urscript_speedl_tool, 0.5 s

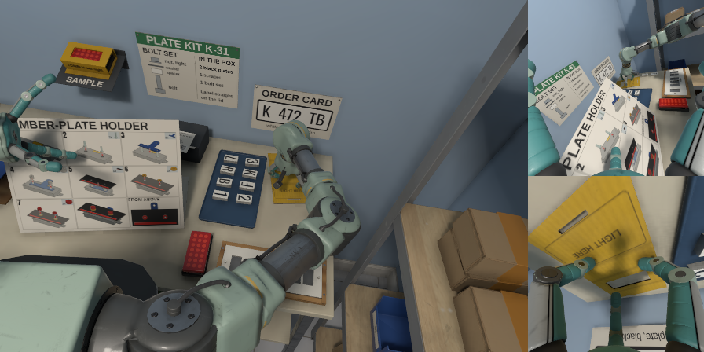R 156 775 697, 15 94 31, -57 -17 80, 70, tips 0 -42 146, 37 23 146, -38 22 147. L -359 479 507, 93 11 35, 36 -13 -92, 142, tips 0 109 127, 94 -55 130, -94 -55 130. Base. Camera 800, 7 75 66, 100 -9 0

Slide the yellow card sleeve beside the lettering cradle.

speedl(in_tool([0.082, -0.103, -0.044, 0.01, -0.02, 0.04]), a=5) # right
rq_move(120) # right
set_thumb([0.000, -0.003, 0.002]) # right
set_index([0.002, -0.002, 0.001]) # right
set_middle([0.000, 0.000, 0.000]) # right
speedl(in_tool([0.000, 0.001, 0.000, 0.00, 0.00, 0.00]), a=5) # left
rq_move(0) # left
set_thumb([0.000, 0.000, 0.000]) # left
set_index([0.000, 0.000, 0.000]) # left
set_middle([0.000, 0.000, 0.000]) # left
set_base([0.000, 0.000, 0.000])
